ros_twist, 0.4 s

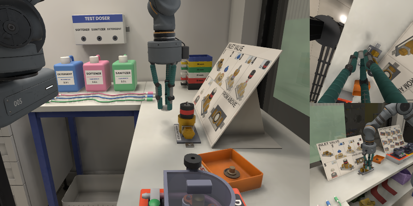R 472 210 90, 1 0 -100, 32 95 1, 21. Camera 464 -437 311, -4 95 -32, 100 3 -2

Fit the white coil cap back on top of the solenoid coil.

twist: {linear: {x: 0.119, y: -0.057, z: 0.144}, angular: {x: 0.00, y: -0.02, z: -0.22}}
gripper: {position: 0.000}
